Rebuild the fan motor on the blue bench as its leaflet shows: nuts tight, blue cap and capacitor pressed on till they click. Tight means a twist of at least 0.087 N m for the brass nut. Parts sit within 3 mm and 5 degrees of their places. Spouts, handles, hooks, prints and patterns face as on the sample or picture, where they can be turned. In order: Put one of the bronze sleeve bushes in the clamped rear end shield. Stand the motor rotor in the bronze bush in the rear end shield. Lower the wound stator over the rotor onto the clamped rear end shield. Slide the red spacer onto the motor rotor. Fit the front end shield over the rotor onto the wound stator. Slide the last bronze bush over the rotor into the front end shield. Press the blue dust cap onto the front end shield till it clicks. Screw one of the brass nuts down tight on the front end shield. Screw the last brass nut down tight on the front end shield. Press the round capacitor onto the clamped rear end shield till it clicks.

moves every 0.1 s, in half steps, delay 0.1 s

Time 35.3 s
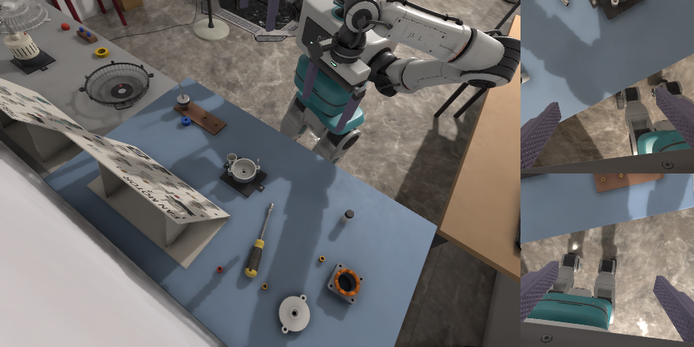C559 R505608451500600500444500583128e512563522 L551630380500600500444500583128e625577370

hold
B505500503
B516500511
B531501522
B544501531
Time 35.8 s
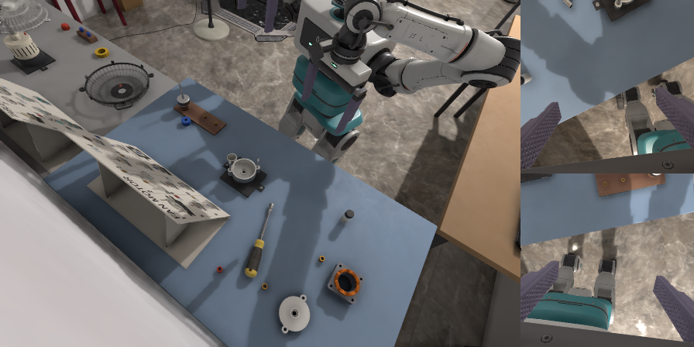C559 R503607447500600500442500582128e509563520 L551629377499600500442500582128e624577369

B552502537
L500502498 B555502539
R502500499 B553502538
B546501533
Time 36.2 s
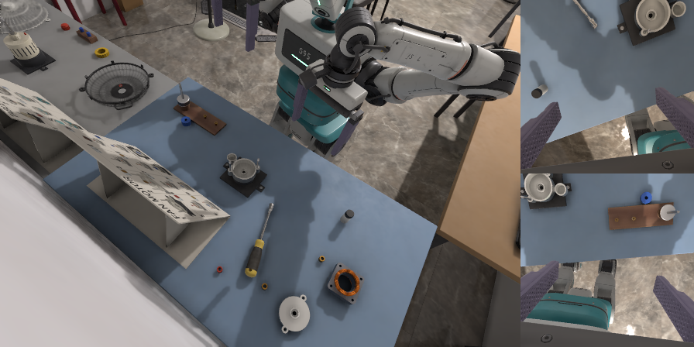C559 R488608422500600500433500574128e488563497 L544630358499600500433499575128e619577359

B535501525
L501498502 B520500514
R502498507 L501496504
hold
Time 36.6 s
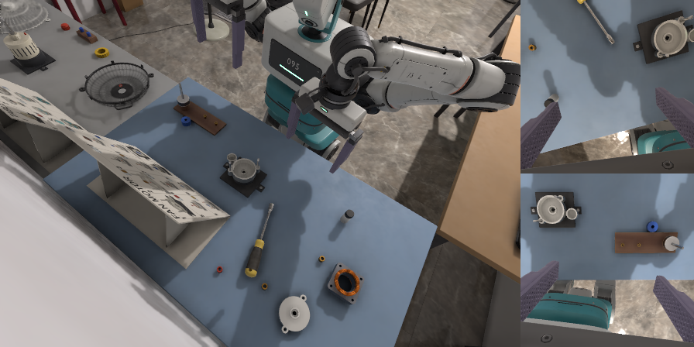C559 R481608407500600501429500570128e474563479 L541630346500600501429499570128e615578352

L501498504
hold
hold
hold
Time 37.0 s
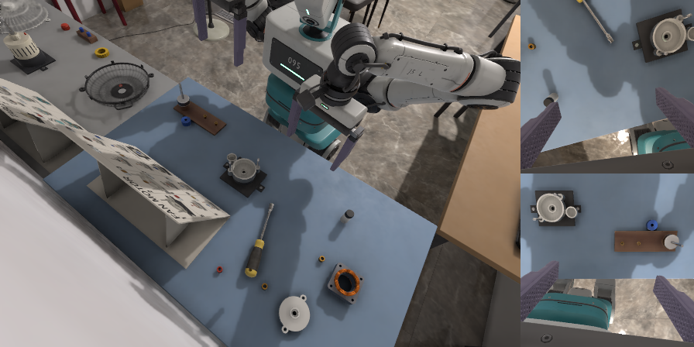C559 R482608408500600500429500570128e474563480 L541630348499600500429500570128e615577353

hold
hold
L503500495500498500500
L509498490498496501500
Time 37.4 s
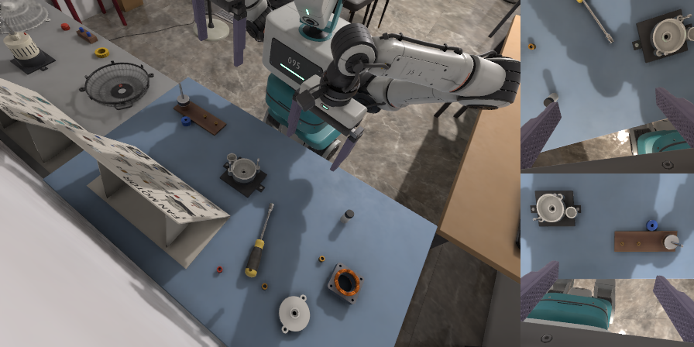C559 R482608408500600500429500570128e474563480 L541630348499600500429500570128e615577353

L517494481497492503500
L525492473497488503500e525502508
L531492464497484503500e532502512
L538492460495482505500e538508513
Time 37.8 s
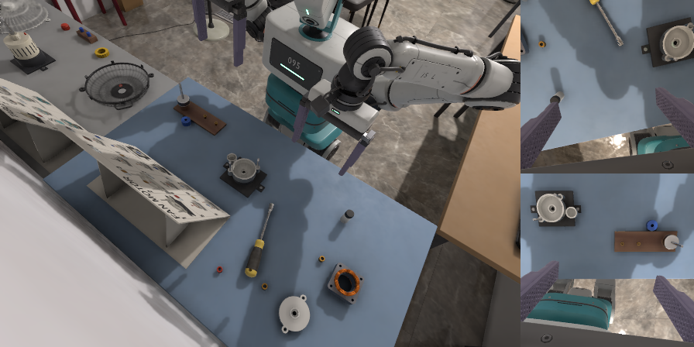C559 R482608408500600500429500570128e474563480 L546629343497600498424499565128e619578353

L548492454495478505500e544514513
L557494452497476505500e551518512
L563498451498474508500e554524513
L570504449498474508500e556530514
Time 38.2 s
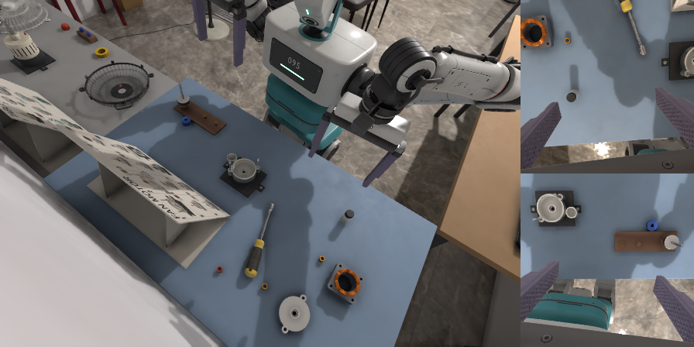C559 R482608408500600500429500570128e474563480 L557627332493600495414496550128e629581356

L573510452500474508500e556536514
L573518454502472509500e555544511
L572526458504472509500e551550508
L569536463506476510500e548556505
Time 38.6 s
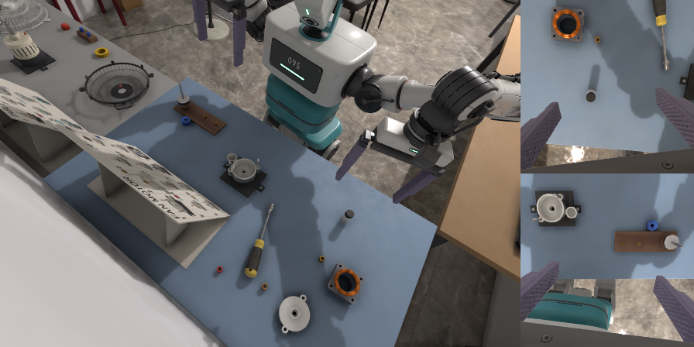C559 R482608408500600500429500570128e474563480 L572630321486599494406489531128e642590358

L561546467508478510500e543562502
L550554473510480509500e533564498
L537562476513484507500e523564491
L523568481513488505500e516570485
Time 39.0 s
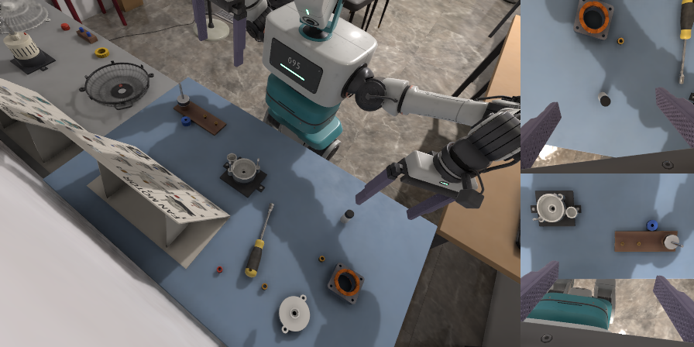C559 R482608408500600500429500570128e474563480 L585641314479598499403479514128e652604358

L510568486511492505500e505568479
L497568489512496503500e497564477
L481566491510500500500e487562470
L470562495509504498500e476556463
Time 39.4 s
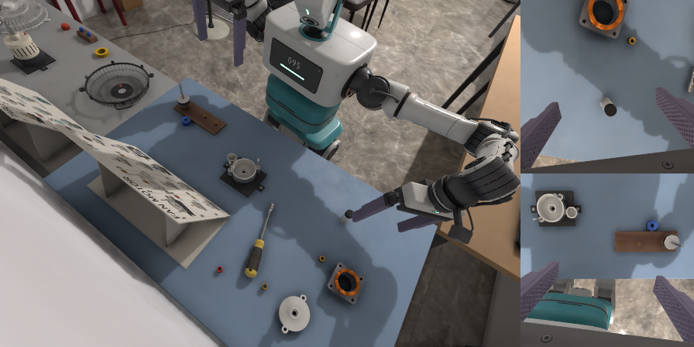C559 R482608408500600500429500570128e474563480 L585656311475596507404474507128e653620354

L460556496507506498500
Re500498500 L453548499505508495500e464542462
L451540500503510495500e457532463
Re502498500 L443532499500514492500e450524459
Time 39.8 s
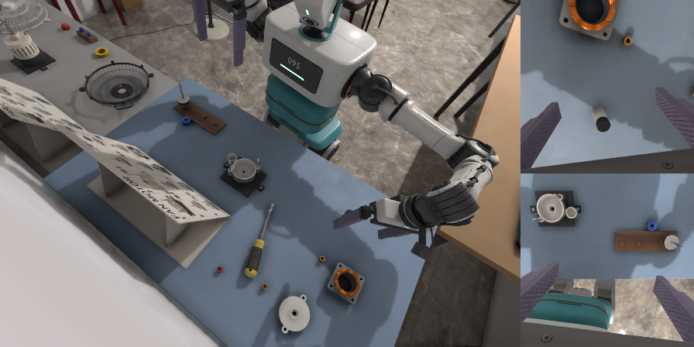C559 R482608408500600500429500570128e474563480 L577667310477596513404476511128e647631346

L445528499497514489500e452514462
L451516499494512490500e456504469
L457510500494512490500e456498471
L462506497492510490500e460494476
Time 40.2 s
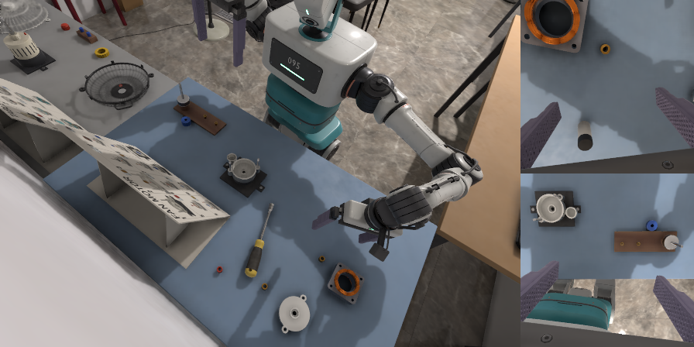C559 R482608408500600500429500570128e475563480 L565673311486598513404484521128e636634338

L464502495490510491500e464490479
L468498496490510491500e467488482
L474496496490508491500e469486484
Re498498501 L479496495492506492500e474484490
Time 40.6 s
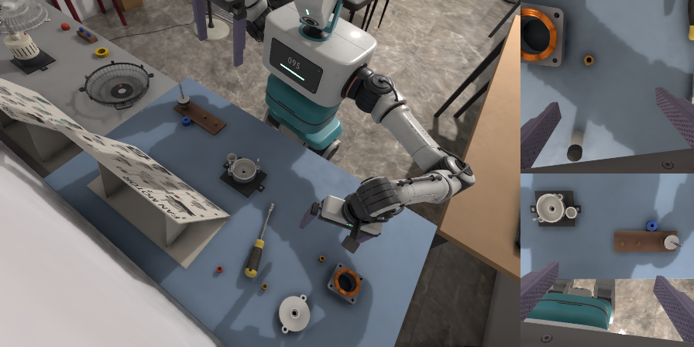C559 R482608408500600500429500570128e475563480 L557673310495600506405493530128e627632334

L484496496493504494500e481486493
L489494495493504494500e483490494
L493496496e485494494
L496498499e496494499
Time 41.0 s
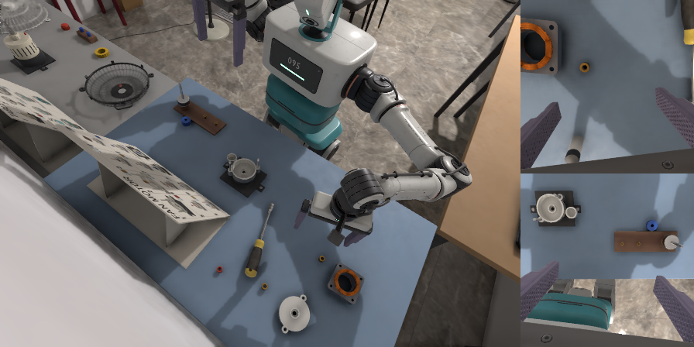C559 R482608408500600500429500570128e474563480 L554672309500600501406500533128e622629332

L498500500498500500500e500498500
hold
hold
hold
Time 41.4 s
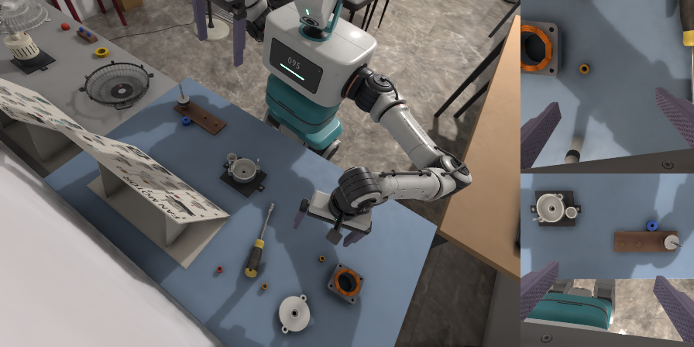C559 R482608408500600500429500570128e474563480 L553672309500600500406500533128e621629331

R488510507 L508512485502500500460
R475524519500500500460 L514524468502500500460
R458538529500500500460 L519540455500500500460
R446550536500500500460 L522550450
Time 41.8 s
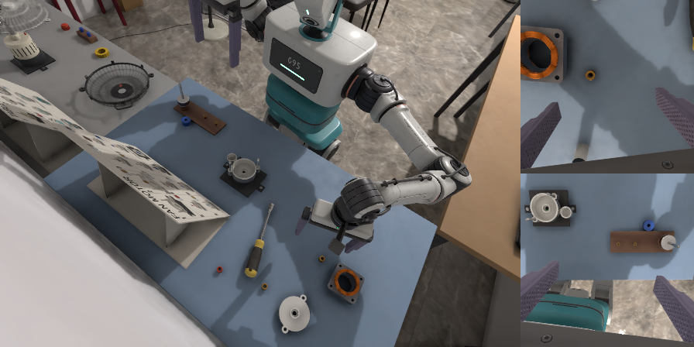C559 R478612411500600500429500570128e472564482 L555675304500600501406500533128e621630332

R439558541500500500460e442538546 L520548461
R437560540500500500460 L511538478500500500460
R436562542500500500460 L502520490498500500460
R438562543500500500460 L500506498498500500467
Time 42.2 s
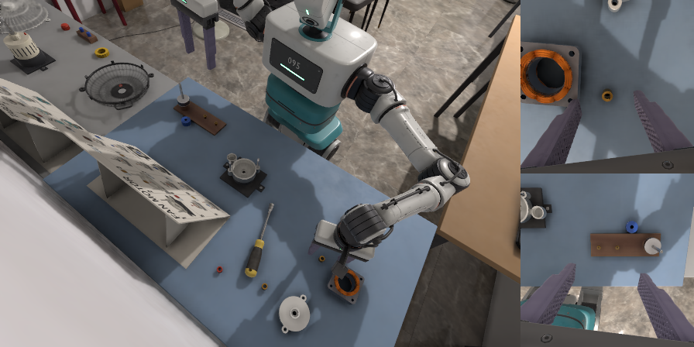C559 R464625421500600500429500570073e461572493 L559684297500600501406500533061e623632332

R441566541502500500468
R442568537e457556541
R444570536
R446570536
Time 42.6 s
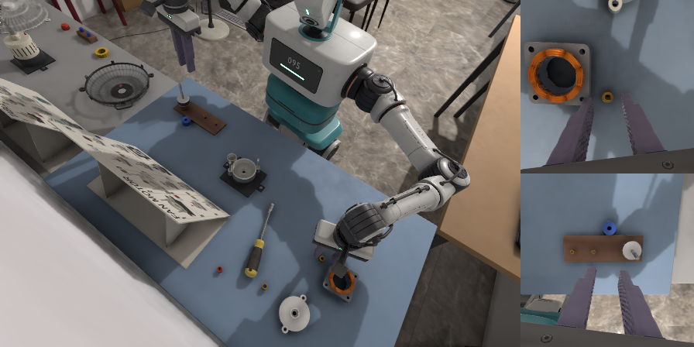C559 R451640430500600500429500570030e451583503 L558684297500600500406500534038e623632332

R453570532
R461570524
R476556515e481542518
R490538508
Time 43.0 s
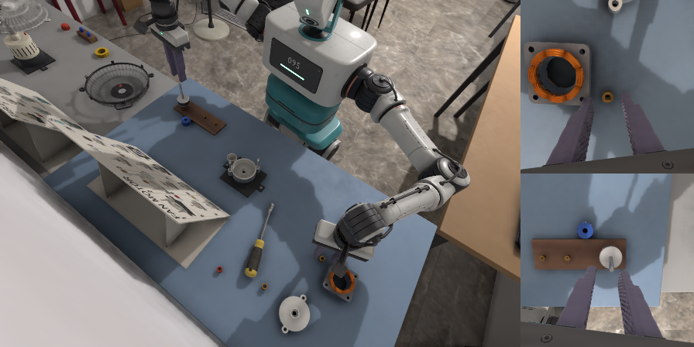C559 R442655437500600500429500570030e445594511 L558684297500600500406500534038e623632332

R498520501
hold
hold
hold
hold
